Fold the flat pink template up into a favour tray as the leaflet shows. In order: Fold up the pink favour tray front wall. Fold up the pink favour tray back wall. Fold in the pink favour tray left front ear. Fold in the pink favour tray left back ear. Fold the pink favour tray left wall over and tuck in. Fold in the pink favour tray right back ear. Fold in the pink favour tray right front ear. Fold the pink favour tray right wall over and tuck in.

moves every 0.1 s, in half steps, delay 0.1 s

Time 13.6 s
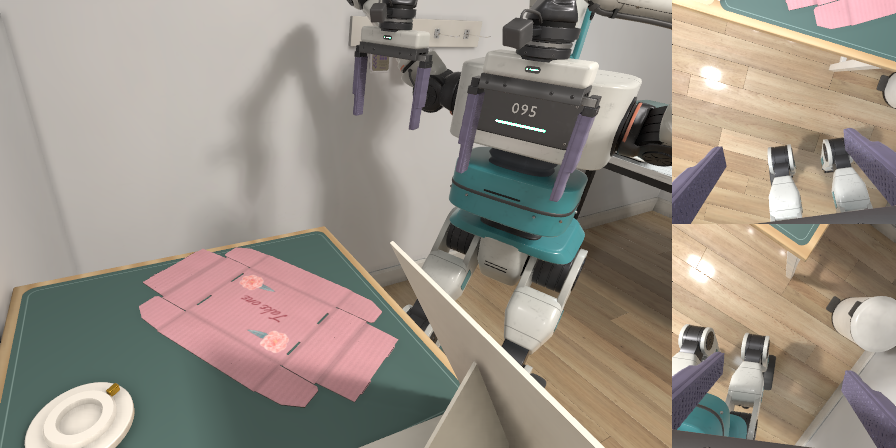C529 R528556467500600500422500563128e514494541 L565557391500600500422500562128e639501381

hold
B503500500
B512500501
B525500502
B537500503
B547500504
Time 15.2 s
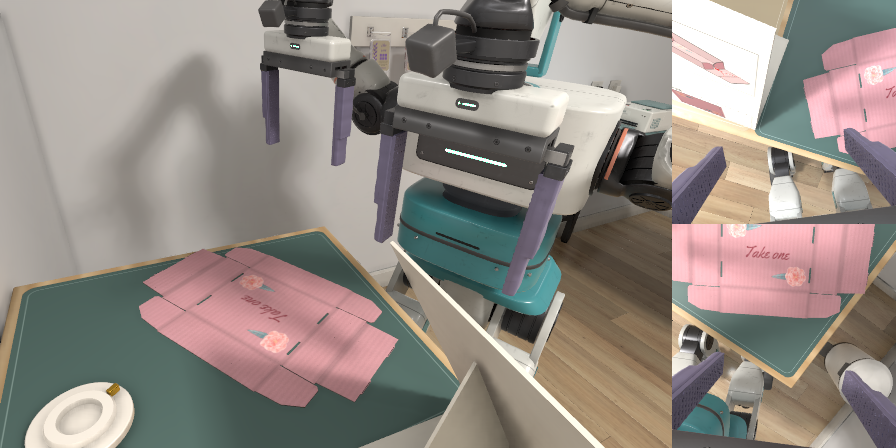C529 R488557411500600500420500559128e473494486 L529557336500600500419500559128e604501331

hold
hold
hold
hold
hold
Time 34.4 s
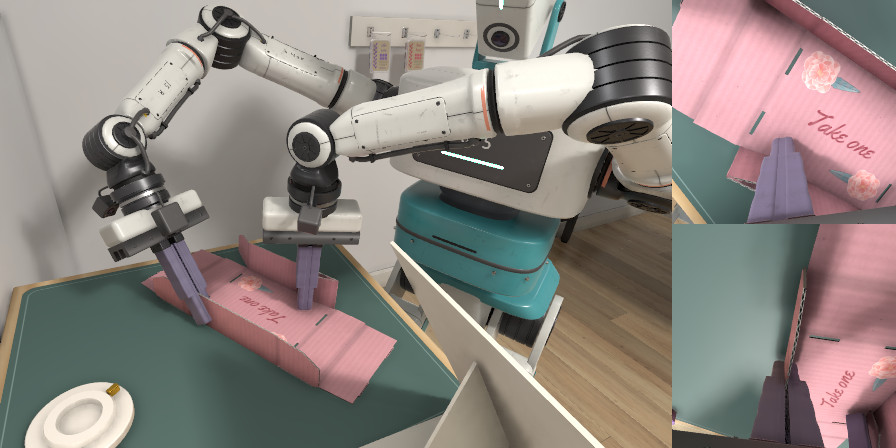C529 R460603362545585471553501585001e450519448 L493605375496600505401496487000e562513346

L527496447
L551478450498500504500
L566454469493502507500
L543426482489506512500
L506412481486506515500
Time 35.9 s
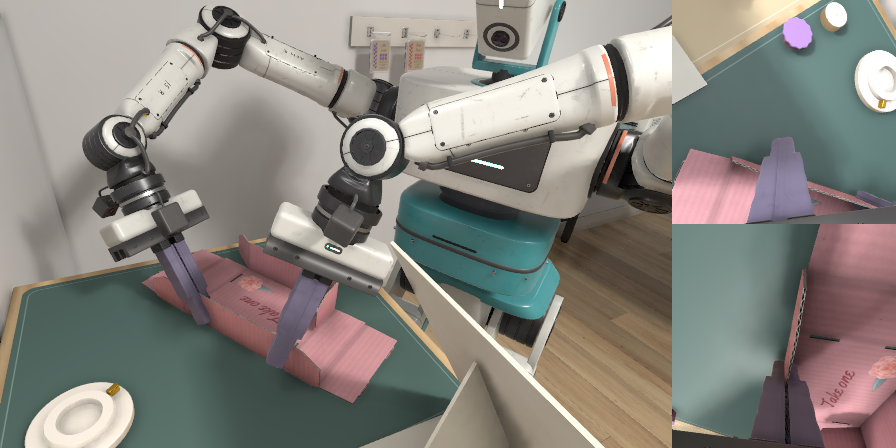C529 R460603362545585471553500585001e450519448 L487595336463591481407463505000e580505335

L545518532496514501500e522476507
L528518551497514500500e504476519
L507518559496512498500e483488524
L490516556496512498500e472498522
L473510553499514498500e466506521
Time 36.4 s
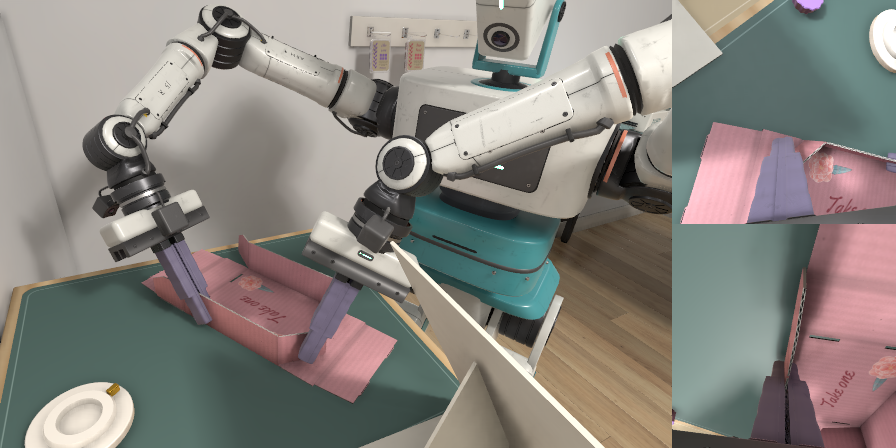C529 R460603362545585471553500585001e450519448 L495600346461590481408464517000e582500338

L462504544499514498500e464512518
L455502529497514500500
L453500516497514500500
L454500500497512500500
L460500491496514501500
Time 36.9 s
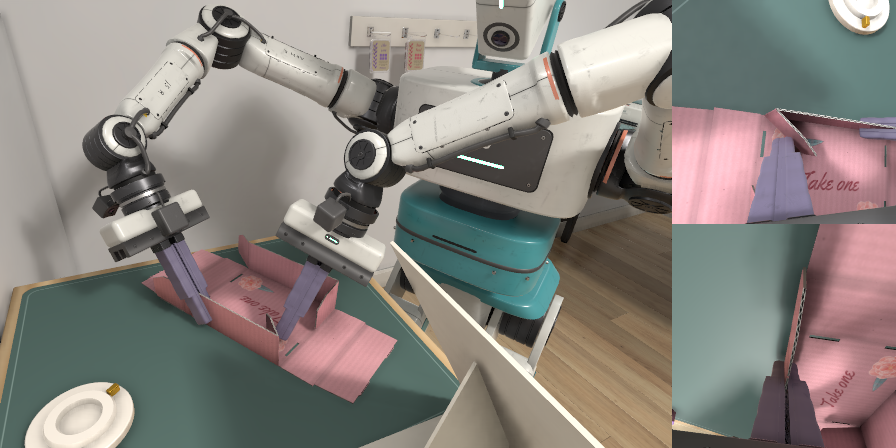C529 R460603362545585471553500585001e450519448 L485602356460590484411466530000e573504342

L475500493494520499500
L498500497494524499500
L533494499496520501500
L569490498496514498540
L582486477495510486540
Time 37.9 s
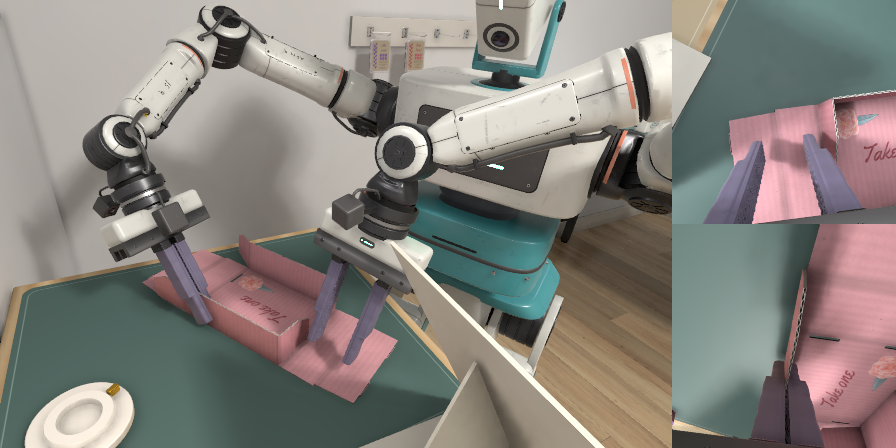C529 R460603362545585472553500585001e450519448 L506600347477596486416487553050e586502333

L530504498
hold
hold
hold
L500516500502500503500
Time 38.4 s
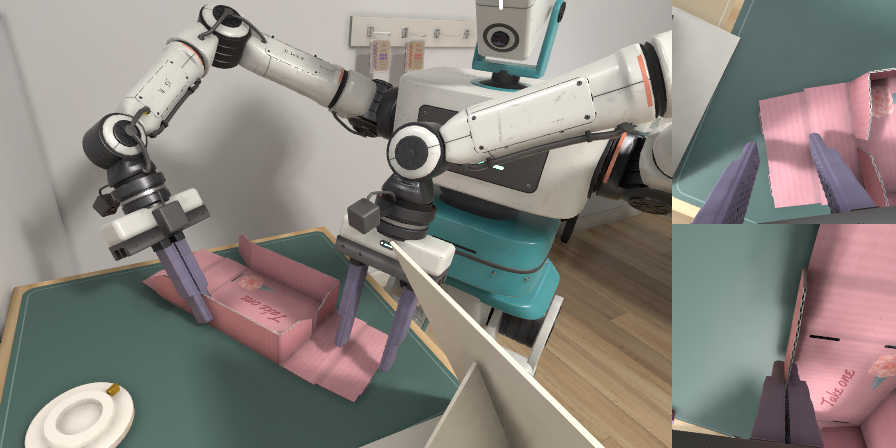C529 R460602362545585472553500585001e450519448 L514600347485598485416495554055e587501333

L500530500505500507500
L498526501
L495514503
L490506507
L482504510
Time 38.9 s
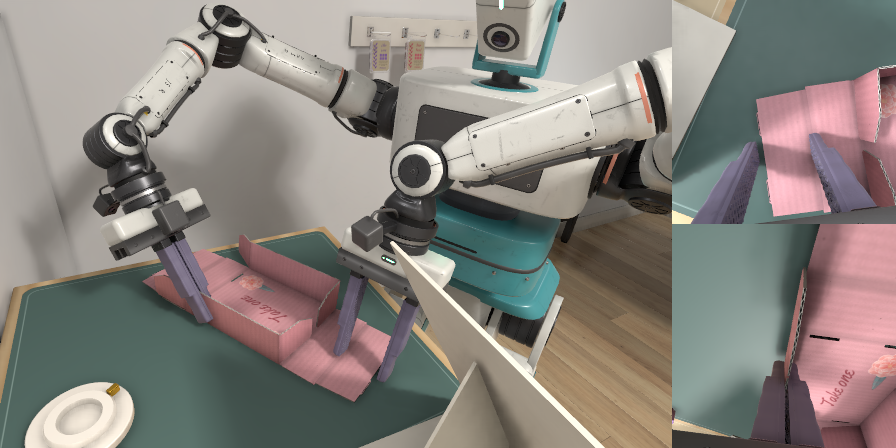C529 R460602362545585472553500585001e450519448 L514605347482597486416493554055e587503332

L481496511
L489486508500500500500
R502504499 L490474507
R503508498 L486468508
R503508498500502500500 L481466508
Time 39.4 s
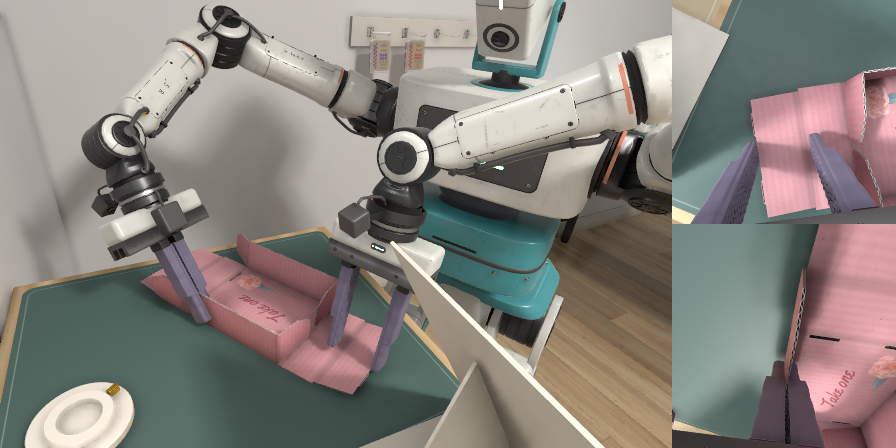C529 R459603362545585472553500585001e450519448 L511601348485598485416495553056e585503333

L476468512
L474470516503500505500
L469472519e492492513
L468478520e484492519
L464478522
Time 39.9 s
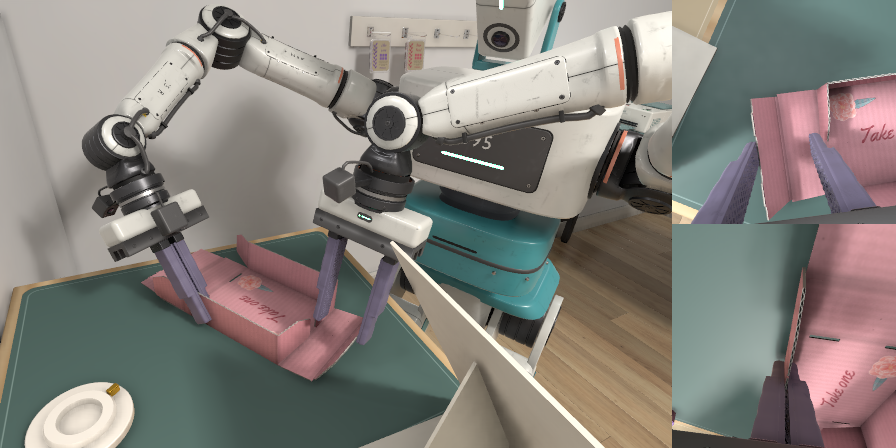C529 R460603362545585471553500585001e450519448 L506593352483598487416493553055e583501336

L463472524
L464470522
L476480514e487518492
Le495542465
L499500498501500502500e499554457
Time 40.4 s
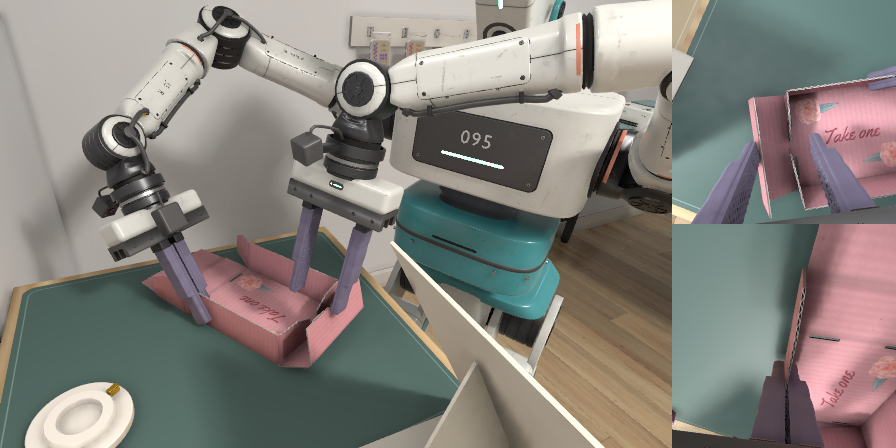C529 R460603362545585471553500585001e450519448 L498587357483598487416492553055e577502339

Le497558461
Le493560466
Le491562470
L492498503500500500480e486556480
L482492510e478534500
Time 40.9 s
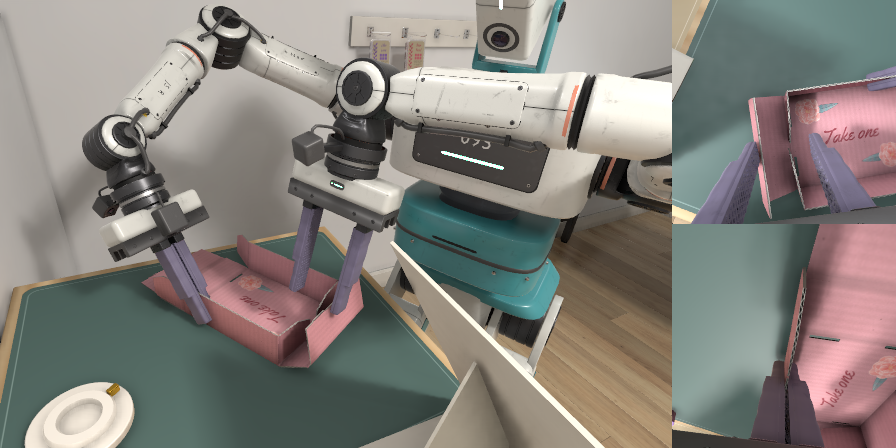C529 R460603362545585471553500585001e450519448 L498587357482598487416492553055e576518329

L469490519e469512519
L459494526499500498500
L458504527498500497500
L463516524497500495500
L471528518495500493500
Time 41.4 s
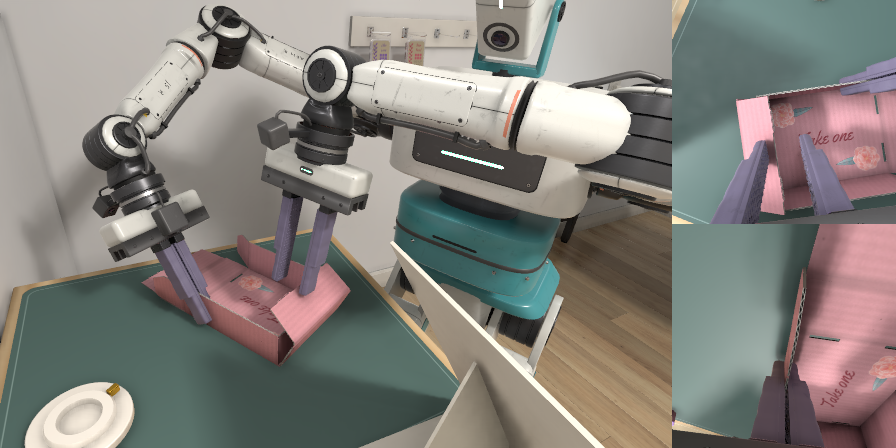C529 R460603362545585471553500584001e450519448 L489586363484598486416494553035e566523335

L478534513495500493500
L482536505497500495500
L484538491
L486530483
L492516489
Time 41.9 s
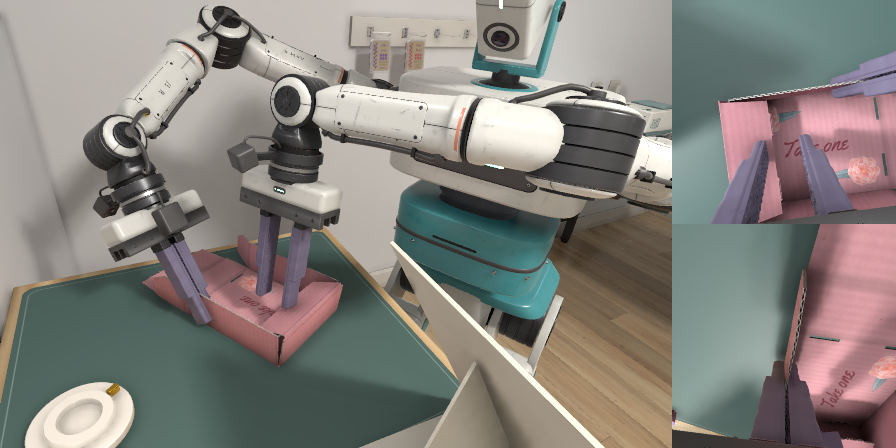C529 R460603362545585471554500584001e450519448 L483595364489598483416500553035e558527343

hold
hold
L498502497
L497506492501500504500
L496514481504500509500
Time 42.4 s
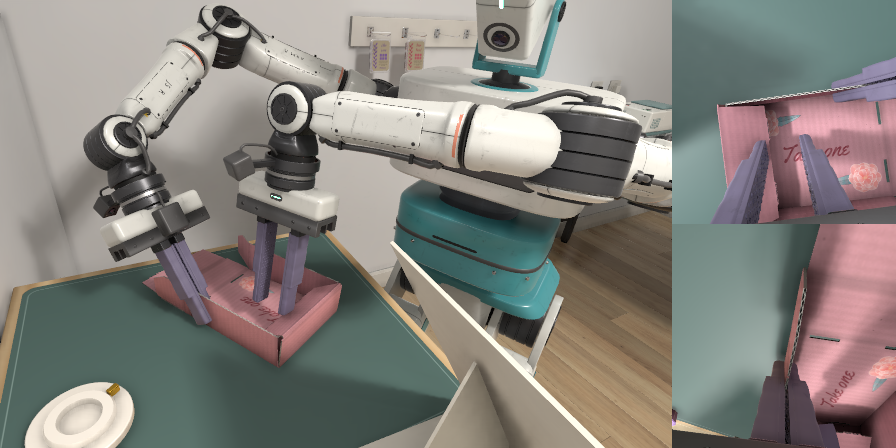C529 R460603362545585471554501584001e450519448 L482596363489598483415500553035e558528343

L499518471508500514500
L511512473511500519500
L519504482511500516500
L521502485507500510500
L518506487
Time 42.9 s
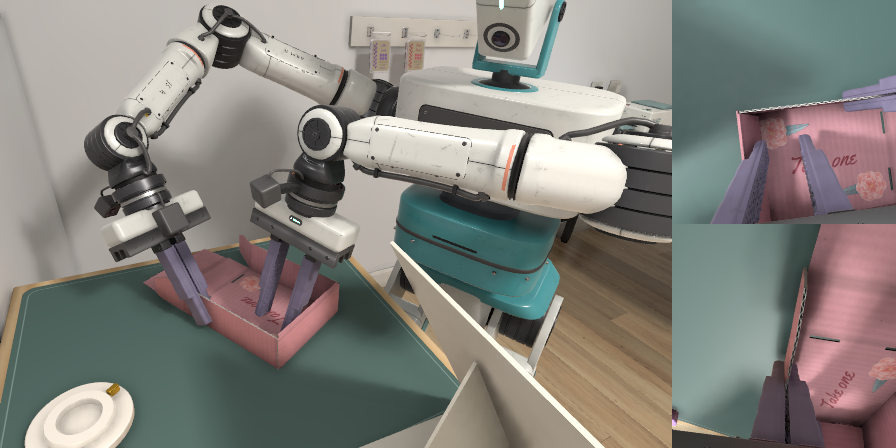C529 R460603361545584470555500584001e450519448 L484599358475597491417484553034e567531331

L515516490498500497500
L510522490494500492500
L510530490494500487500
L512532489492498486500
L512528489491498484500
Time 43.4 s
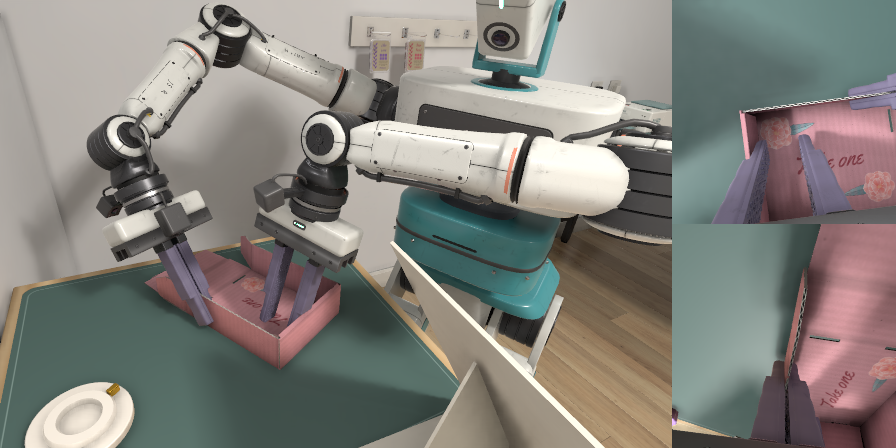C529 R460603361544585470555501584001e450519448 L485601358478597488417488554033e567531331

L512524489492498481500
L513522491492498481500
L512520489491498484500
L512518489492498486500
L510518490
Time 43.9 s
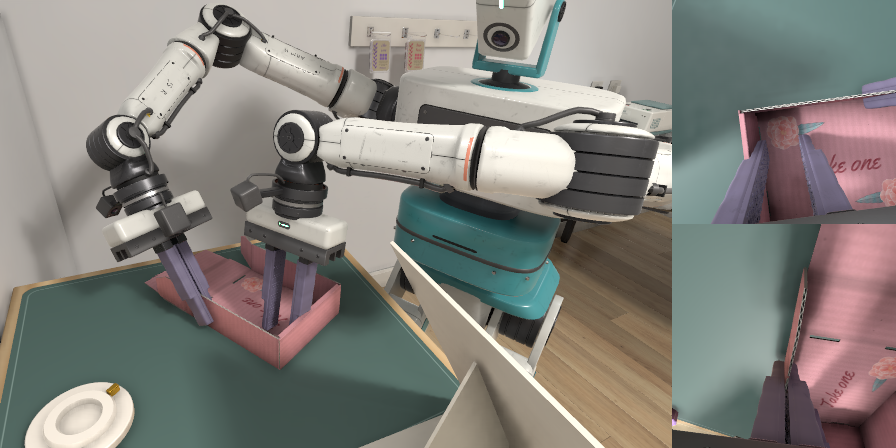C529 R460603361544585470555501584001e450519448 L487603357492598480416505554034e560531338

L510518490
L510522490
L510528490
L510530490499498498500
hold
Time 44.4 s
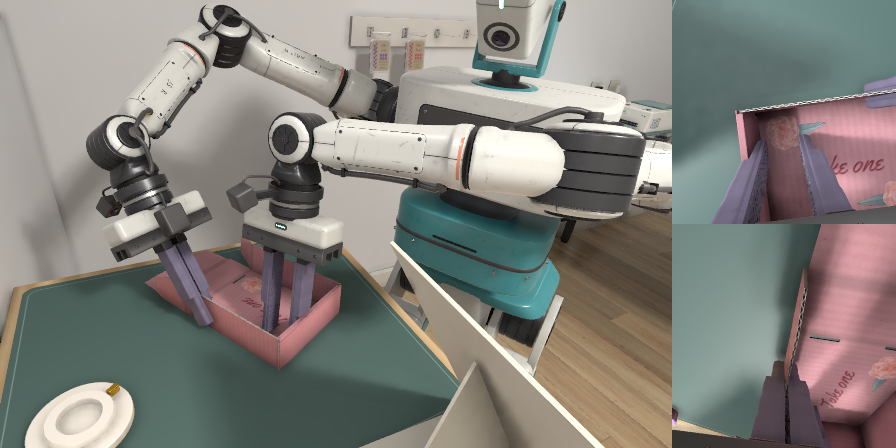C529 R460603361544585470555501584001e450519448 L487604357494598479416507554033e559531340

L510528490
hold
hold
hold
hold
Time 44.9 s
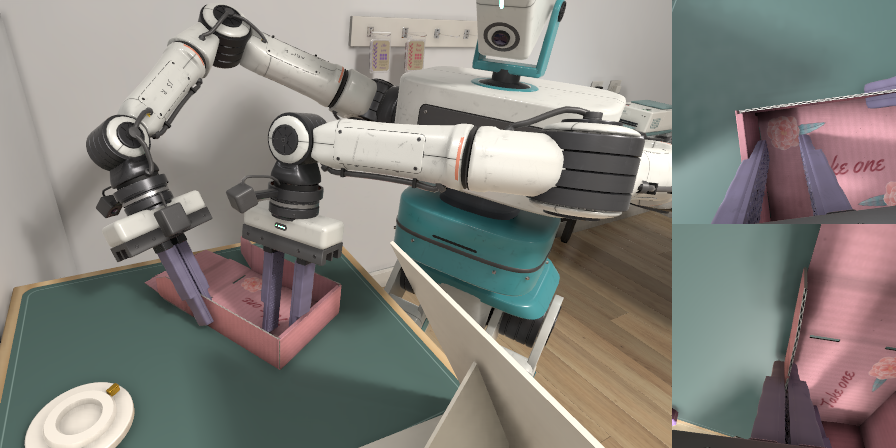C529 R460603361544585470555501584001e450519448 L487604357494597478416507554033e558531340

hold
hold
hold
hold
hold
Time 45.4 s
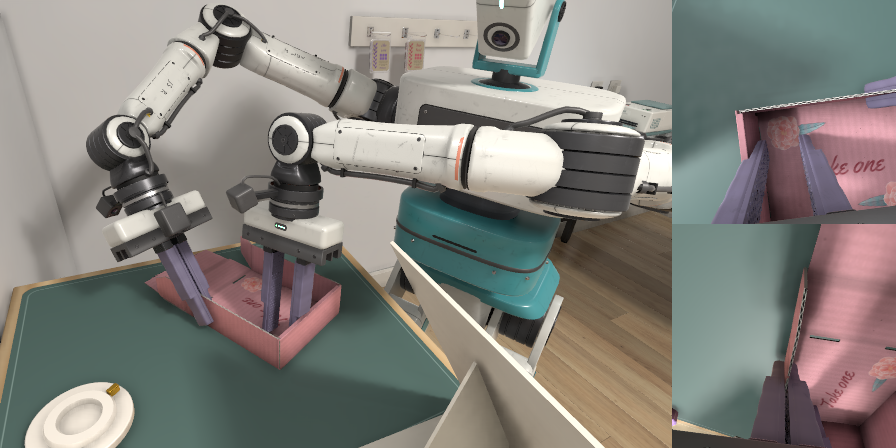C529 R460603361544585470555501584001e450519448 L487604357494597478416507554033e558531340

L500512497505498504500
L492498503507498510500
L487486506506500508500
L486478508503500505500
L489482505
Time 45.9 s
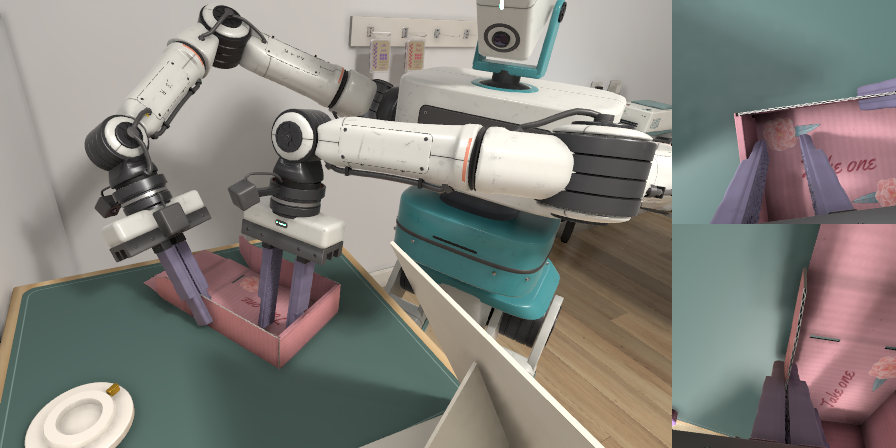C529 R460603362545585471554500584001e450519448 L485602358490598482416502554035e560531339

hold
L498500501501500502500
hold
hold
hold
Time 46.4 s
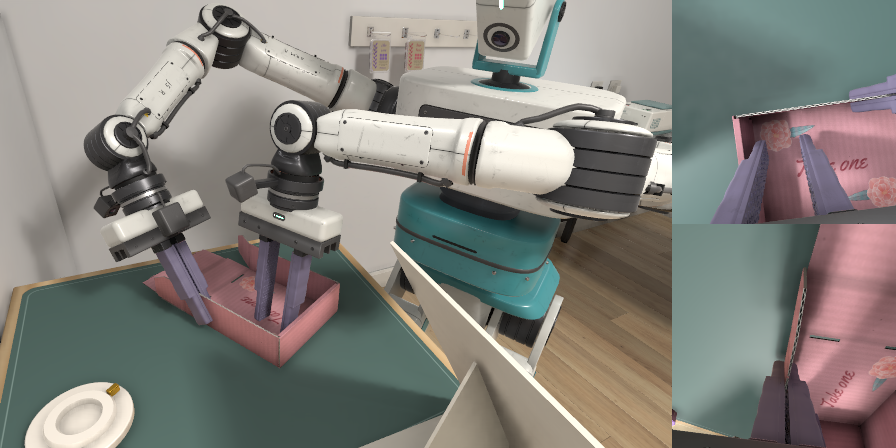C529 R460603362545585471554500584001e450519448 L484600358489598483416500554035e560530339

hold
L505482504507500495500
L509460509513500491500
L507448503516500489500
R500506503501500502529 L506450498516500489500
L521468488516500489500
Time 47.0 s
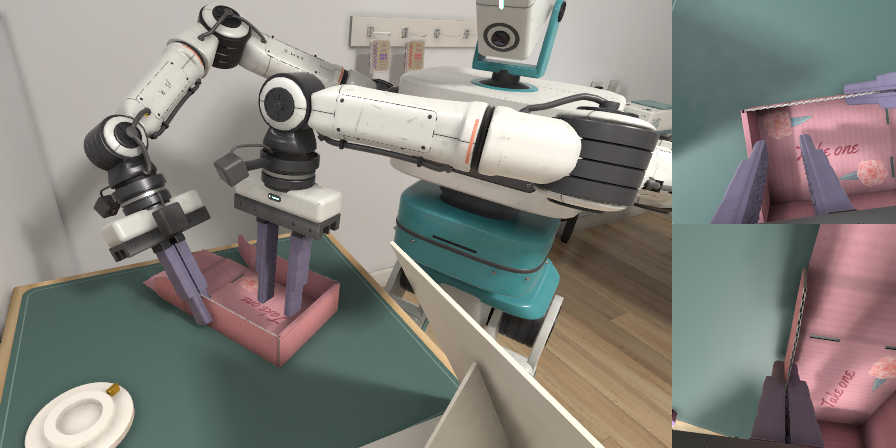C529 R460603362545585471554500584001e450519448 L485591359495600492416500554035e560529340

L536490478516500491500
L536508475516500491500
R500502500500498500500 L526520482515500490500
L514536492510500493500
R498498501 L503548498
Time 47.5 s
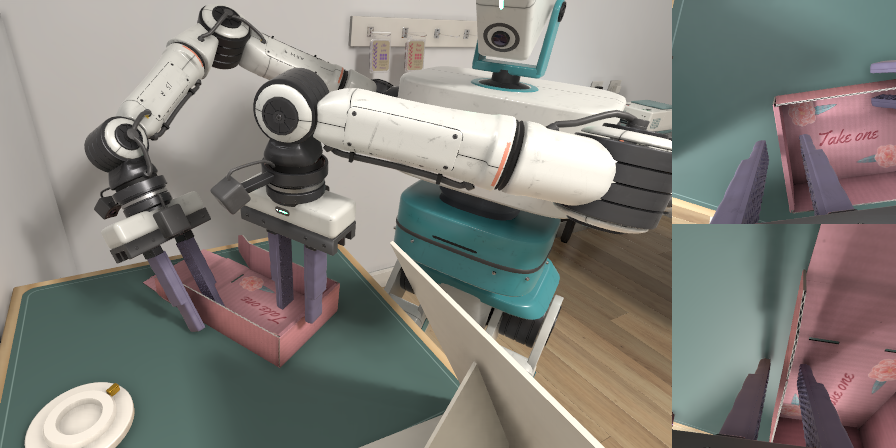C529 R460604362545585471553500585030e450519448 L493591354504600507416500554035e563531335

R487476506 L500548500
R474452516 L500542500499500498465
R469442519 L500524500
R471446518
R475460513494494509500
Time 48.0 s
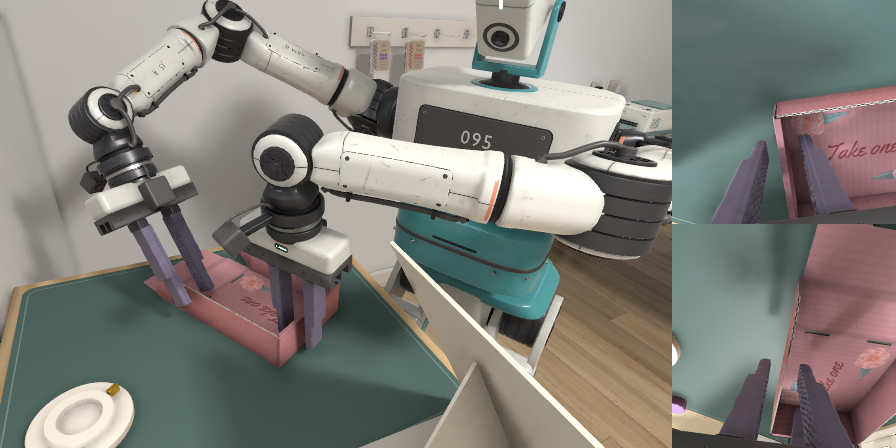C529 R455593365545585471553501585030e450517452 L493601354505600507416500554035e563537334

R479476508487488519470
R480486502484484526500
R480490499482484527500
R479494498481484528500 L500502500
R478496496479482527500 L500504500
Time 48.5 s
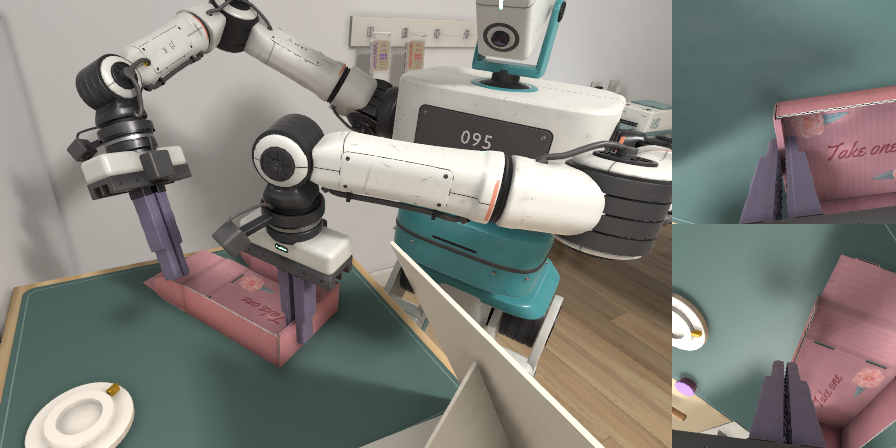C529 R449588367531588464541522589000e452513459 L493601354505600507416500554005e563537334

R477498494481482525500
R477500494482484527500
R477500494482484527500
R479500495483484524500
R488500496490490514500
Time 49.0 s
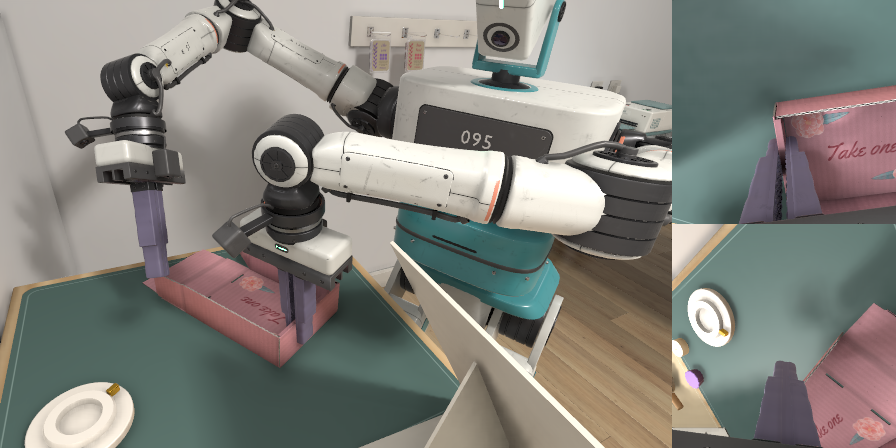C529 R442587365516586452517545587000e452514468 L493601354505600507416500554005e563537334

R496500498
hold
R500502500500502500500
hold
R500500500
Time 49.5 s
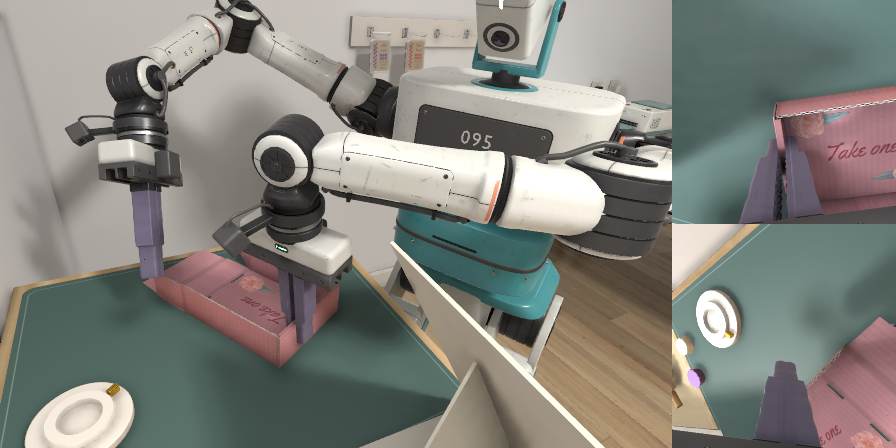C529 R441587365513586450513549586000e452515470 L493601354505600507416500554005e563537334

R500502500
R500522500
R500542500
R500542500
R498530504498498501500
R492524523498494504500
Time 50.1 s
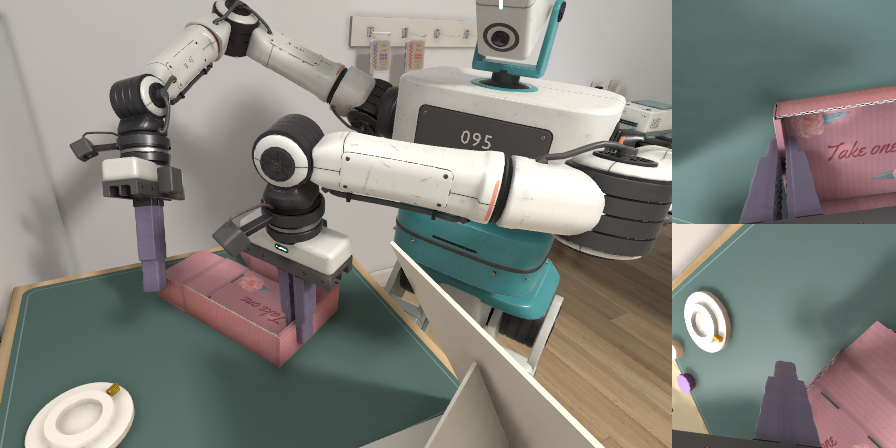C529 R441594365513586450513549586000e451517469 L493601354505600507416500554005e563537334

R489522540497492507500
R512518548496490508500
R539518546497490509500
R551516531499490508500
R549514515499488508500
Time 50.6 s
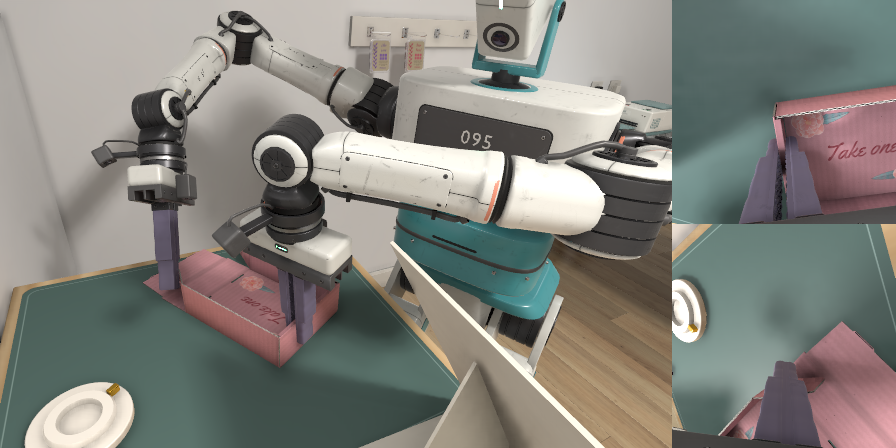C529 R444600375512585448503552585000e451522480 L493601354505600507416500554005e563537334

R552512501499488508500
R554506487496488508500e500490490
R547502472496488508500e499480471
R537502462499490508500e498472455
R526502460499490508500e497476451
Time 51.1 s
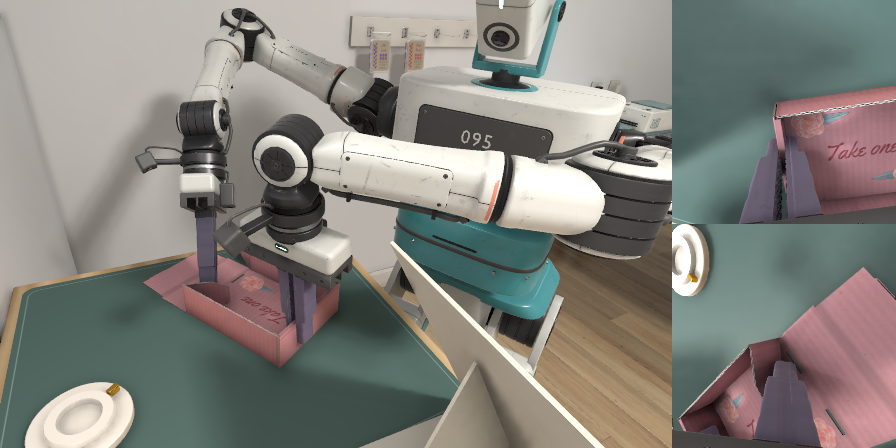C529 R458602373510584446489554583000e452520480 L493601354505600507416500554005e563537334

R514500464496488508500e498482462
R504498478494484512500e499494484
R498496497493480515500
R483492529495482513500
R465484554497488509500
